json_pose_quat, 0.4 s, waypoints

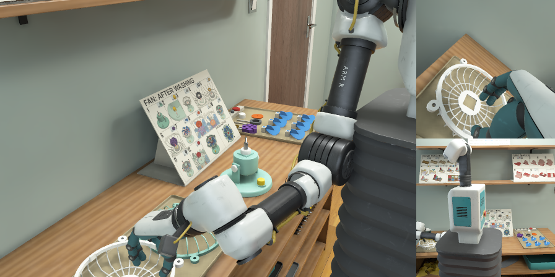R 485 -346 118, 3 -17 -99, 19 -97 17, 40, tips 15 19 125, 23 74 125, 6 74 125, -10 40 66, -21 39 60. Base. Camera 823 117 627, -67 -62 -41, -67 75 -2
{"arm": {"position": [0.485, -0.346, 0.118], "rotation": [0.086, 0.991, 0.099, 0.009], "gripper": 0.040, "thumb": [0.015, 0.019, 0.125], "index": [0.023, 0.074, 0.125], "middle": [0.006, 0.074, 0.125], "ring": [-0.010, 0.040, 0.066], "little": [-0.021, 0.039, 0.060]}, "base": [0.000, 0.000, 0.000]}

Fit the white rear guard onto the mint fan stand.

{"arm": {"position": [0.474, -0.335, 0.090], "index": [0.024, 0.074, 0.126], "ring": [-0.010, 0.040, 0.067]}, "base": [0.000, 0.000, -0.001]}
